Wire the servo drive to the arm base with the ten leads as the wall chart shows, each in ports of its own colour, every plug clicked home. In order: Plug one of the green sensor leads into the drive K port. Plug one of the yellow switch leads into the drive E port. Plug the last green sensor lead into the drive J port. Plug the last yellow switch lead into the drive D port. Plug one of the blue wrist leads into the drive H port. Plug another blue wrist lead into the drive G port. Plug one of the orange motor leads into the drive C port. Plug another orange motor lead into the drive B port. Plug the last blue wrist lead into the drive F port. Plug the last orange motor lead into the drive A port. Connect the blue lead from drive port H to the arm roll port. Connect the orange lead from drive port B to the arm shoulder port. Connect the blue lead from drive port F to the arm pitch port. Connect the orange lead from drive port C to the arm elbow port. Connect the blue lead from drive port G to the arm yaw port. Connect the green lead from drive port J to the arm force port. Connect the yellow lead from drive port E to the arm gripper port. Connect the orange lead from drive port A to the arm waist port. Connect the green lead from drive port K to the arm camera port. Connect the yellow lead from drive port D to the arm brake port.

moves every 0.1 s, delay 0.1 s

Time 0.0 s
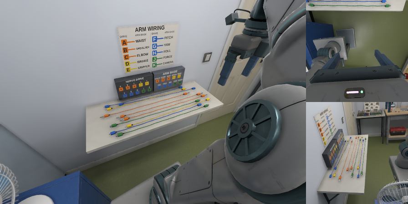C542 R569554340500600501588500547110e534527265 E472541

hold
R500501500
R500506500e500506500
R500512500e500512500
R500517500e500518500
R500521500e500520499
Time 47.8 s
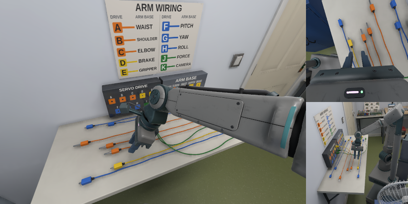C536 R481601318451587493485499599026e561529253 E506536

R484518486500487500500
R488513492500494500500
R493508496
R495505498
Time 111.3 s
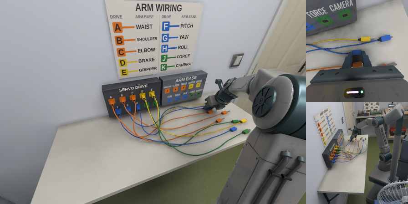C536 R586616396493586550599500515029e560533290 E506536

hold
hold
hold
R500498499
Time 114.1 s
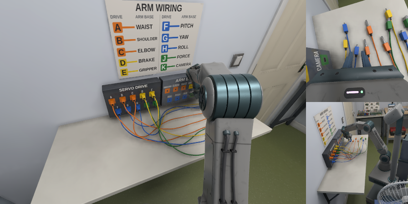C536 R582609397549587509515501401026e542538306 E506536

hold
R503502501501505500500
R505504501503510500500
R507506502504512500500e503504508
R506505502504511500500
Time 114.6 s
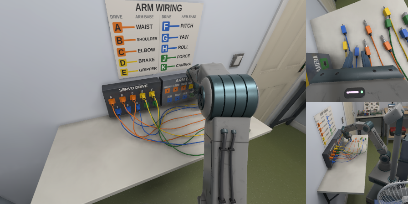C536 R584610397550586506504504400026e542539309 E506536

R505508501502508500500
R502510501
R501511500
R502511500
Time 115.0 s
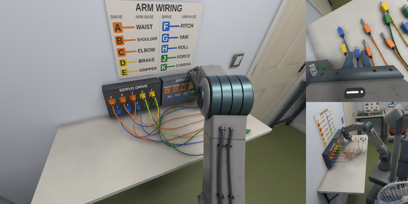C536 R585614397550586504497506400026e542541311 E506536

R501508500
hold
R500500500
R500500500500500500474
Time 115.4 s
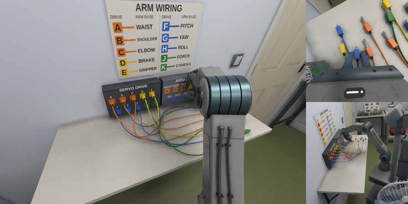C536 R586616397551586504497506400026e542541312 E506536

hold
hold
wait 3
R500488499
R498475498500497500500
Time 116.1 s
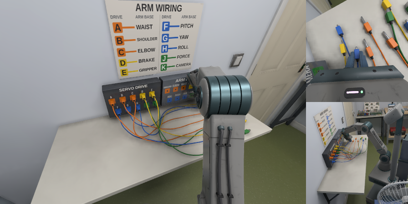C536 R586616397551586504497506400015e542541311 E506536

R490466495500489500500
R481466494500480500500
R475472492499473500500
R472481492499470500500
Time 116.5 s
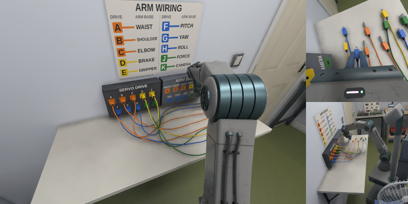C536 R580603396549586514517506402015e542535299 E506536

R472488493499469500500
R472491493499469500500
R472494492499469500500
R471496492499469500500
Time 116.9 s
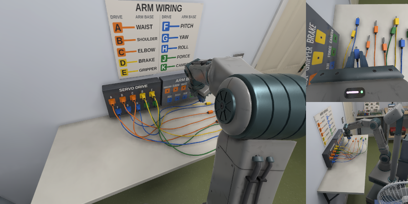C536 R569598392539586532558504419015e543530285 E506536

R471498492499470499500
R471500493499470499500
R471502493499469500500
R472503492500469500500
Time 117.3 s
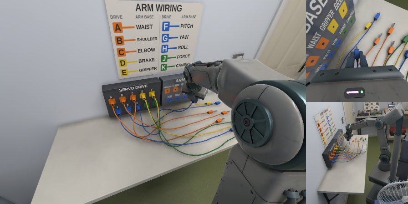C536 R557597389523586545587502451015e543528276 E506536

R472505492500469500500
R471507492499469499500
R470509494499468499500
R470509496500469499500
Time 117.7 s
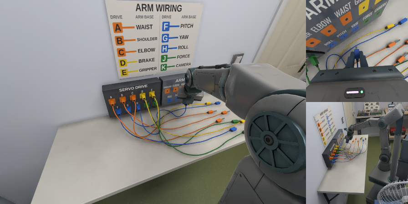C536 R545600386503586550600501493015e544527271 E506536

R471509501500472500500
R473509506500475500500
R480507512500484500500
R488504514500492500500
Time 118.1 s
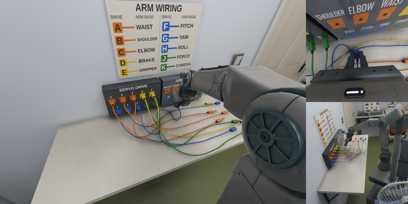C536 R533604387484586548595500531015e543528275 E506536

R493502511
R497501507
R499501503
hold
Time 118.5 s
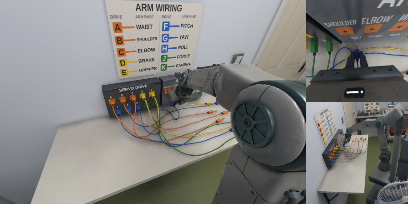C536 R531604391483586547594500535015e543528279 E506536

hold
hold
hold
R501499502500501499500
R501499504
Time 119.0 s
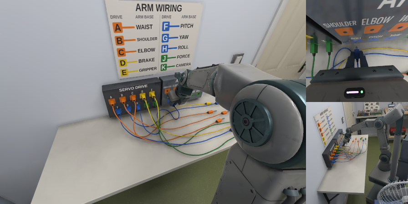C536 R531605392483586547594500534015e543528279 E506536

R500499508
R498500510
R497500510
R497500508
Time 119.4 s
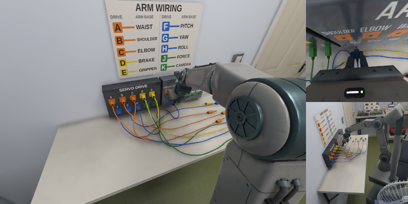C536 R530604395484587547594499534015e543529283 E506536

R497499508
R497500510
R496500513
R496500514
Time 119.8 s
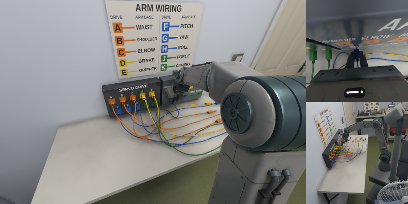C536 R529604398484587546594499534015e543530285 E506536

R496500512
R497500510502501501500
hold
hold
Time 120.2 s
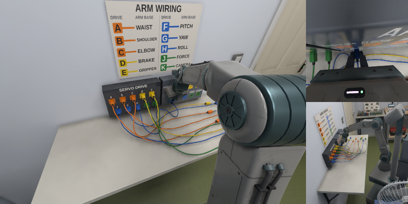C536 R529604399484588545594500534015e542530288 E506536

R499500505503500500508
R501500500503500500511
R501500498
R502498496
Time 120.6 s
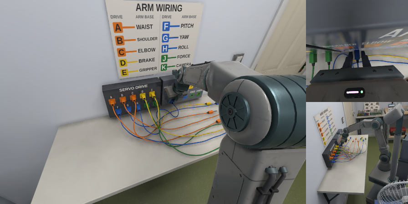C536 R529604398484587547594499534026e543530286 E506536

R503489494500501500500
R508480490500503500500
R523475486500512500500
R537476486500521500500
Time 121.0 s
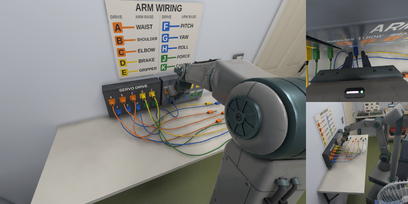C536 R533597395487587548596499527026e543528280 E506536

R546483488500528500500
R548490491500531500500
R549496493500531500500
R549499493500531500500
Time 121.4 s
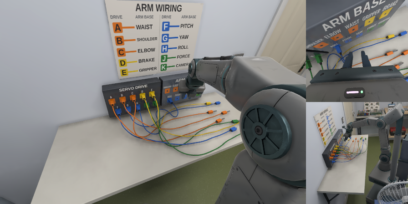C536 R553592390507587550599500485026e544527274 E506536

R549502493500531500500
R548505493501532500500
R548510493500532499500
R548513493500531499500
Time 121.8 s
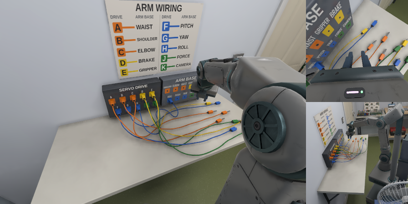C536 R571594387525586543585501448026e545528275 E506536

R549516494500531500500
R549519493500531500500
R547522496500528500500
R543523498500523499500
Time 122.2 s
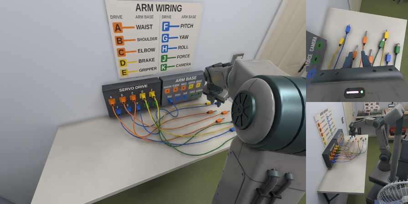C536 R593602385543587526551501414026e546530287 E506536

R532519500500515499500
R519514502
R509509502501502500500
R505506502
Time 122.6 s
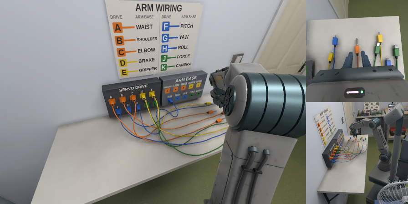C536 R603608385546586520539500408026e548532293 E506536

hold
hold
R500500500
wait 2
R504506501499501500500
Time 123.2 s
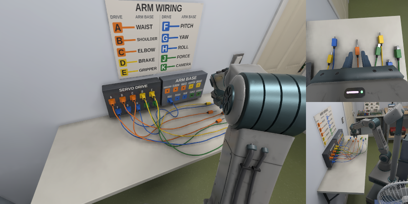C536 R604609386546586520539501408026e548533294 E506536

R508512503498503500500
R508517503
R504516502
R501510500
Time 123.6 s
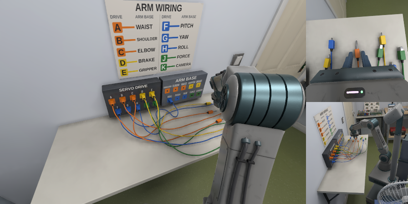C536 R606615386547587517536499407026e549534298 E506536

R500504500
hold
hold
R500500500500500501474
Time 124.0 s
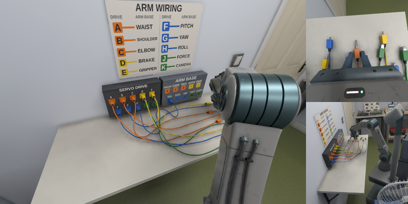C536 R606616386547587518536499407026e549535299 E506536

hold
R501500500500500500500
hold
hold
hold
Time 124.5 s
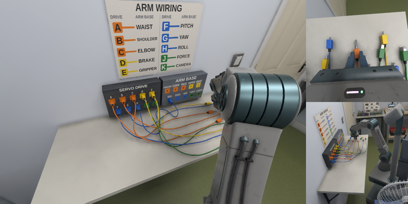C536 R606616386547587518536499407015e549535299 E506536

R499488500
R497475500500499500500
R488462498500493500500
R477457497500486500500
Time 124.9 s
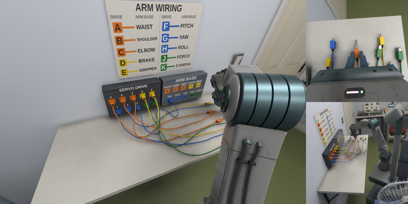C536 R604608386546587519540499408015e548533295 E506536

R464456495500478500500
R456459494500473500500
R452465493500471501500
R450470493500471501500
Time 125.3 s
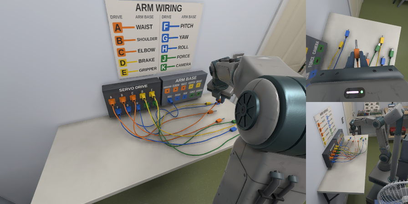C536 R587590384536587534569500428015e546528278 E506536

R450477494499470501500
R450482493499470500500
R451488493500470500500
R451493493500470501500
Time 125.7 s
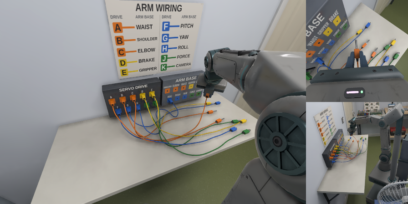C536 R569583381521587545591499458015e545527269 E506536

R450500493499470501500
R450505494499470501500
R449508495499470501500
R450510498499471500500
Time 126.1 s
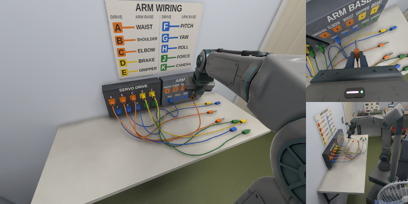C536 R546584378498587549600500506015e544527262 E506536

R454510506500475500500
R461509514500480501500
R475506517500488501500
R487504516
